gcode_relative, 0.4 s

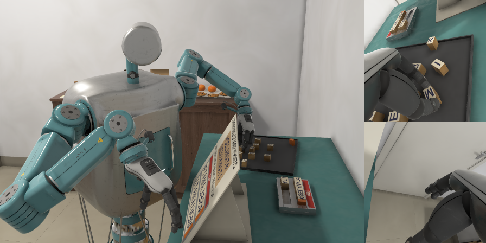R 468 -239 176, 0 0 -100, 100 0 0, 96, tips 15 -12 123, 21 106 124, 4 106 125. L 170 488 34, -9 -19 -98, -91 42 0, 9, tips 15 -30 124, 15 -63 125, 6 -44 70. Base. Camera 1032 -710 650, -68 66 -32, 71 71 -3

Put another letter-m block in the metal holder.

T2 G91 G1 X0.1 Y0.0 Z3.7 A0.0 B0.0 C0.0 S0.0
T2 M100 (middle) 0.1 -0.1 -3.5
